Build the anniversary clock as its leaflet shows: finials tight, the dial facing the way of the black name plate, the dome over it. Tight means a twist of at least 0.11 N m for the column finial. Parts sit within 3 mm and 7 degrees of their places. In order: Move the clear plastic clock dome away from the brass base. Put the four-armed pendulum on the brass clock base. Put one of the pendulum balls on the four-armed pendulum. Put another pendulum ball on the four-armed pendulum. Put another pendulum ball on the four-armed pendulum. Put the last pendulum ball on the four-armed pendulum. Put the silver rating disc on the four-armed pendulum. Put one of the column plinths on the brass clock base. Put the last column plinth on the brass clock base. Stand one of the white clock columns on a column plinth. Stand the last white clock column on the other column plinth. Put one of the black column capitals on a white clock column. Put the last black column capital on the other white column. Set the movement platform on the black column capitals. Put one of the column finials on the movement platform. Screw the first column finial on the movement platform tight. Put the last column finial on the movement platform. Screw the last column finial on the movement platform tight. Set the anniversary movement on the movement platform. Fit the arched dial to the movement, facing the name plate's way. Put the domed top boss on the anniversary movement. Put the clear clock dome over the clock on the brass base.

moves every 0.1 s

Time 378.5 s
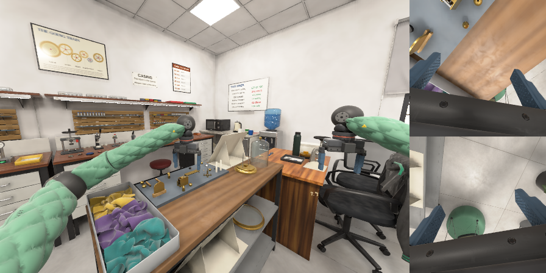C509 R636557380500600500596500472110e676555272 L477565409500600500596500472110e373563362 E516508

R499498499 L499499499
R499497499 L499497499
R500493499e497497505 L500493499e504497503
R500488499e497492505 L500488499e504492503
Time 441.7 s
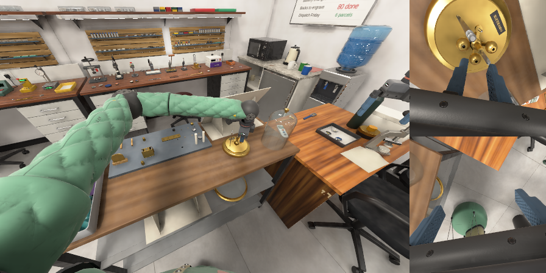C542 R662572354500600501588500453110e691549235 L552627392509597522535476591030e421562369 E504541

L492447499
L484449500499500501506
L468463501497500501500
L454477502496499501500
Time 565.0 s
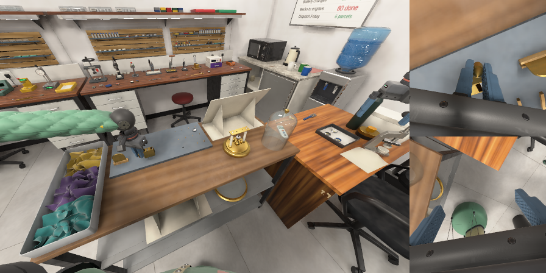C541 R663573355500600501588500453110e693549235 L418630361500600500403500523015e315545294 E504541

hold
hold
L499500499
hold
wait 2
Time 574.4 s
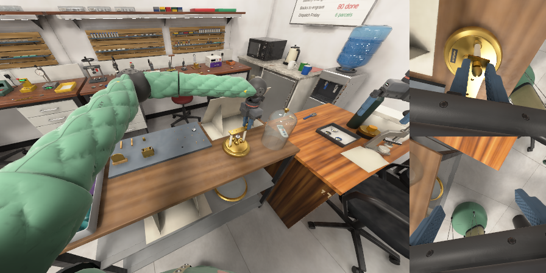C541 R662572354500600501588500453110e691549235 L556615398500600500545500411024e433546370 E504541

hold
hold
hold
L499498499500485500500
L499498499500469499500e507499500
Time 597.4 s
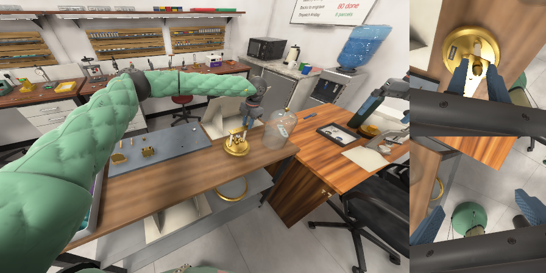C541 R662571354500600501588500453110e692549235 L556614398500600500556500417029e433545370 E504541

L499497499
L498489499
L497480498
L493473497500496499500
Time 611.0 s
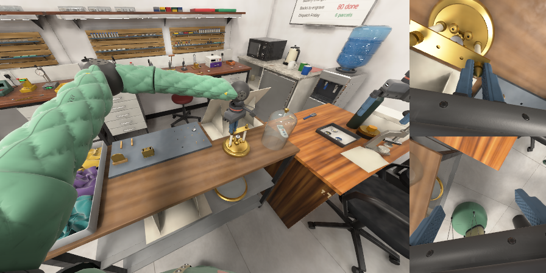C541 R662572354500600501588500453110e692549235 L535615389500600500422500437014e412538367 E504541

L498500499500531500500
L499500499500544500500
L499500499500551500500
L499500499500554500500e507507502
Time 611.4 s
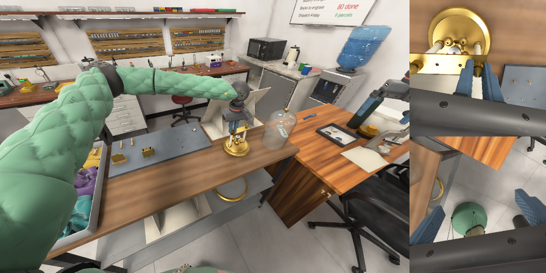C541 R662572354500600501588500453110e692549235 L535615389500600500401500488014e412540367 E504541

L499500499500556500500
L499500499500557500500
L499500499500556500500
L499500499500556500500
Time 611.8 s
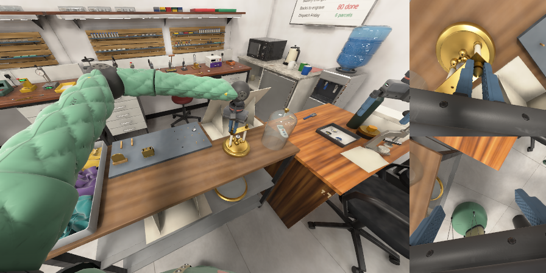C541 R662572354500600501588500453110e692549235 L535615389500600500422500563014e411541367 E504541

L499500499500557499500e504505501
L499500499500557499500
L499500499500556500500
L499500499500557500500
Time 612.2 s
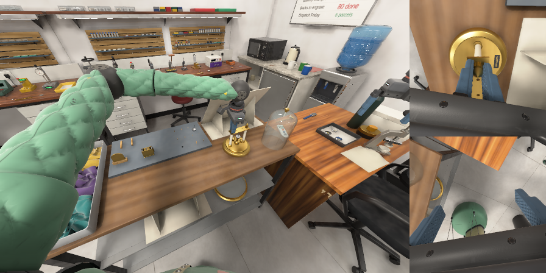C541 R662572354500600501588500453110e692549235 L535614389500600500482500598014e411542367 E504541

L499500498500556500500
L499500498500556500500
L499499498500556500500e507507502
L499499498500556500500
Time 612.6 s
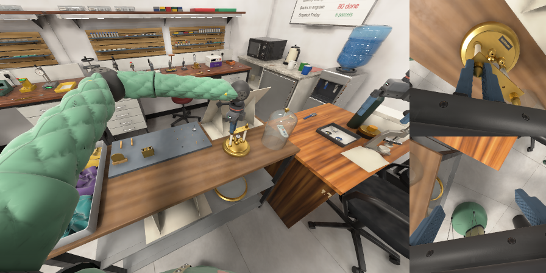C542 R662572354500600501588500453110e692549235 L535614389500600500567500575014e411544367 E504541

L499499498500555500500
L499499498500556500500e505505501
L499499498500557500500
L499499498500557500500
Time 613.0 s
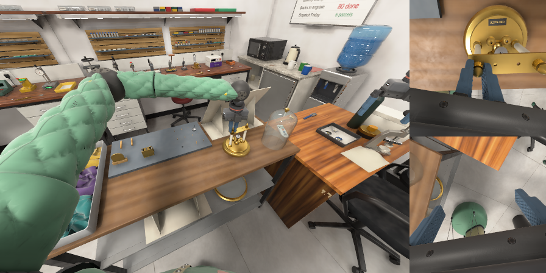C542 R662571354500600501588500453110e692549235 L535614389500600501600500505014e411544367 E504541

L499499498500556500500
L499499498499557500500
L499499498500555500500e508505502
L499499498500548500500
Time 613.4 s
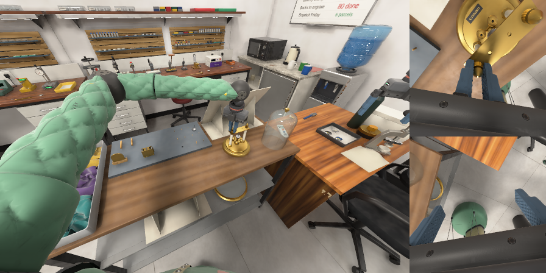C542 R662572354500600501588500453110e692549235 L535614389500600500573500432014e411546367 E504541

L498499498500540500514
L498499498500526500510
L498499498500514500500
L499498499500505500500
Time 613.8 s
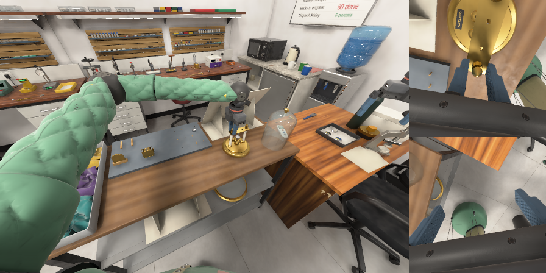C541 R662573354500600501588500453110e692549234 L535615389500600500540500408024e410547367 E504541

hold
hold
hold
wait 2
L499499499500486500500
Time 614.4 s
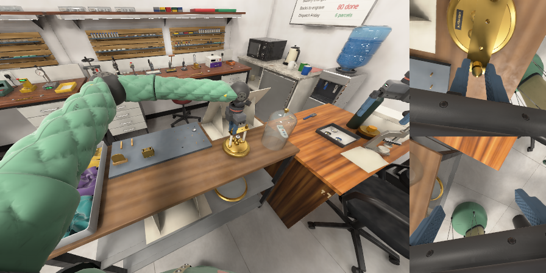C541 R662573354500600501588500453110e692549234 L535615389500600500540500409024e410547367 E504541

L499499499500469500500
L499499499500456500500e506499501
L499498499500448500500
L499498499500445500500
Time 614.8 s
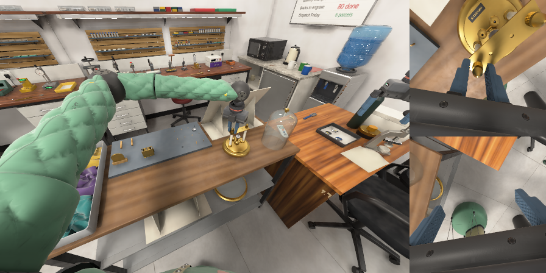C541 R662572354500600501588500453110e692549235 L535615389500600500583500444024e411546367 E504541

L499498499500444500500
L498499499500443500500
L499498499500443500500e505500501
L499498499500444499500
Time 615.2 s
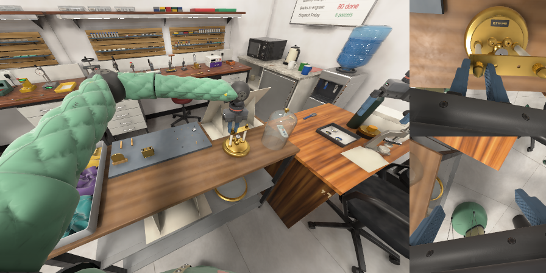C541 R662572354500600501588500453110e692549235 L535615389500600500595500532024e411545367 E504541

L499498499501443500500
L499499499500443500500
L499499499500443500500e506498501
L499499499500443500500
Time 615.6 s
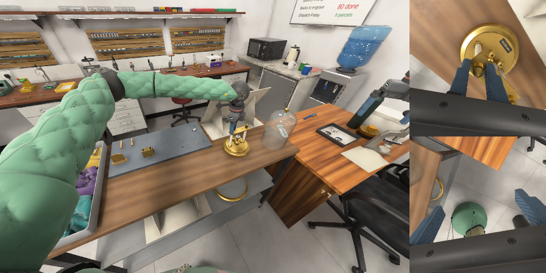C541 R662572354500600501588500453110e692549235 L535615389500600500541500591024e411544367 E504541

L499498499500444500500
L499498499500444500500
L498498499501443500500
L499498499501444500500
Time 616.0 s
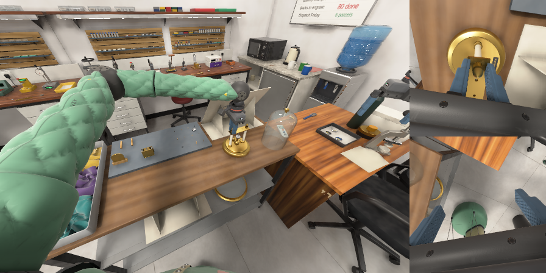C541 R662572354500600501588500453110e692549235 L535615389500600500461500592024e411543367 E504541

L499498499500443500500e506498501
L499499499500444500500
L499499499500444500500
L499499498500444500500
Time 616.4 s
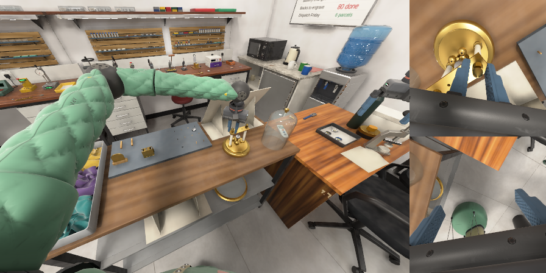C541 R662572354500600501588500453110e692549235 L535615389500600500406500535024e411541367 E504541

L499498499500444500500e506498501
L499498499501444500500
L499498499501444500500
L499499499500444500500
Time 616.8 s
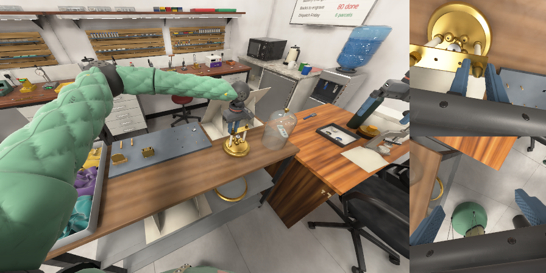C541 R662572354500600501588500453110e692549235 L535615389500600500410500456024e412539367 E504541

L499499499500445500500e507498501
L499498499500451500500
L499498499500461500476
L499499499500475500500
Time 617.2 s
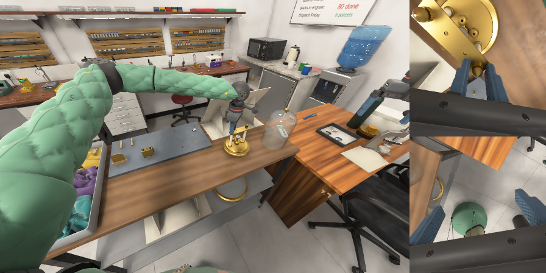C541 R662572354500600501588500453110e692549235 L535615389500600500451500413024e412537367 E504541

L499499499500486500500
hold
hold
hold
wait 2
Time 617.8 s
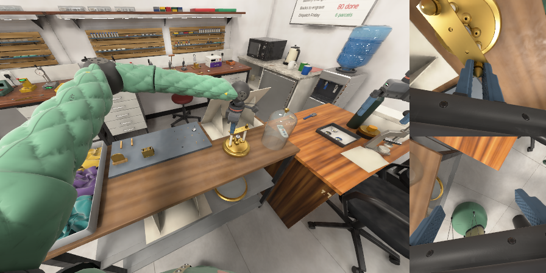C541 R662572354500600501588500453110e692549235 L535615389500600500462500408015e412537367 E504541

L499498498500515499500
L499498498500531499500
L499498498500545500500e507506502
L499498498500553500500
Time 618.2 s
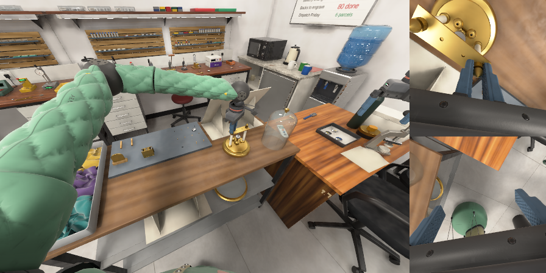C542 R662572354500600501588500453110e692549234 L535615389500600500437500422015e412538367 E504541

L499498498500555500500
L499498498500556500500
L499498498500557500500
L499498498500557500500e507507502
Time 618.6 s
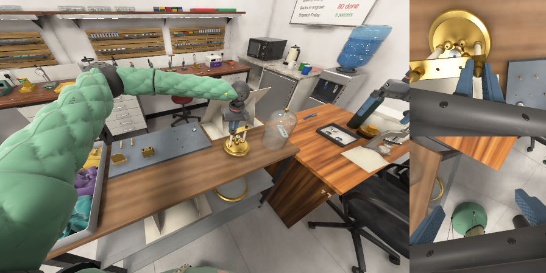C542 R662572354500600501588500453110e692549234 L535615389500600500400500502015e411540367 E504541

L499498498500557500500
L499498498500557500500
L499498498500557500500
L499498498500556500500
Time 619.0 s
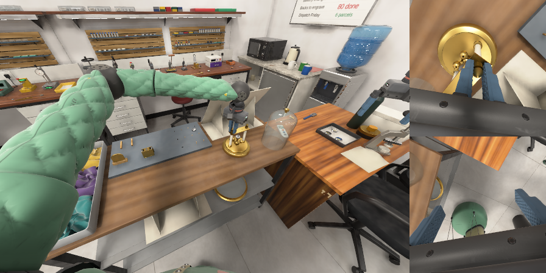C542 R662572354500600501588500453110e692549234 L535615389500600500432500574015e411542367 E504541

L499498498500557500500e507507502
L499498498500557500500
L499498498500557500500
L499498498500557500500
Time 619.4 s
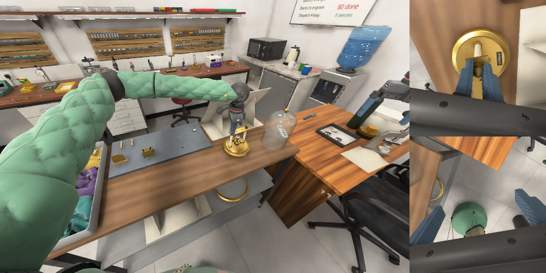C542 R662573354500600501588500453110e692549234 L535616389500600501509499600015e411544367 E504541

L499498498499556500500e505504501
L499498498499556500500
L499498498500558500500
L499498499500556500500
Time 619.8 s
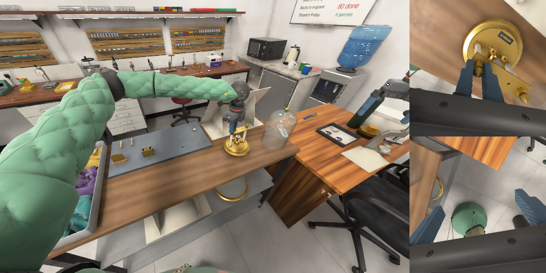C542 R662572354500600501588500453110e692549234 L535615389500600500579500562015e411544367 E504541

L499498499500556500500
L499498499500556500500
L499498499500557500500e505503501
L499498499500558500500
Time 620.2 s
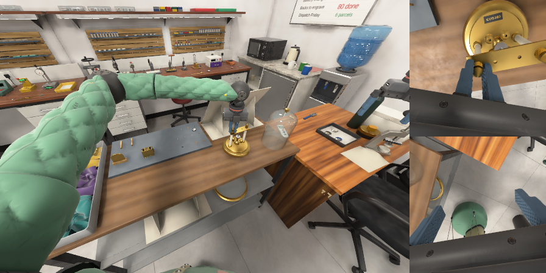C541 R662572354500600501588500453110e692549235 L535614389500600500599500486015e411545367 E504541

L499498499500557500500
L499498499500556500500
L499498499500548500500
L499498498500538500514
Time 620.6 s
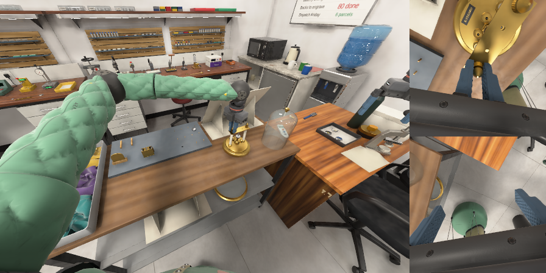C542 R662571354500600501588500453110e692549235 L535614389500600500560500420015e411546367 E504541

L499498498500525500510
L499498498500514500500e505499501
hold
hold
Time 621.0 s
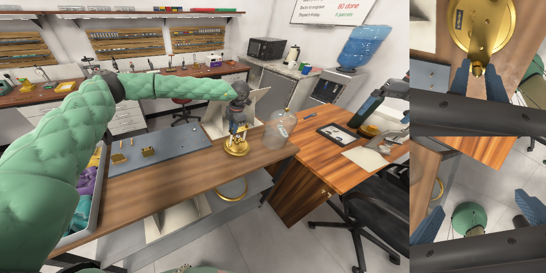C541 R662571354500600501588500453110e692549235 L535614389500600500538500408025e411545367 E504541

hold
hold
hold
hold
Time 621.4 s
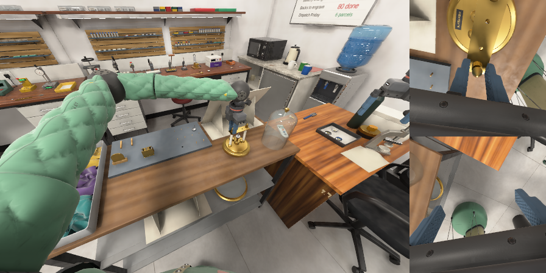C541 R662572354500600501588500453110e692549235 L535614389500600500539500408025e411546367 E504541

L499498499
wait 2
L499498499500485500500
L499498499500469500500
L499499499500456500500
